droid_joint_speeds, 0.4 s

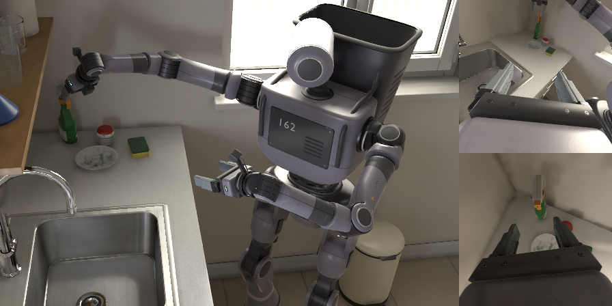R joints 117 69 -102 59 -130 101 78, 406 -728 258, -11 -63 -77, -98 17 0, 70. L joints 70 9 -46 76 -72 68 -45, 484 -92 265, -14 -94 -31, -99 14 1, 86. Torso joints 415. Camera 1505 645 1229, -68 -45 -58, -58 81 4

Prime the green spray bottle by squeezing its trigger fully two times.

[0.01, 0.04, 0.13, 0.41, 0.19, 0.17, 0.08, 0.26, 0.00, 0.00, 0.00, 0.00, 0.00, 0.00, 0.00, 0.08, 0.000]
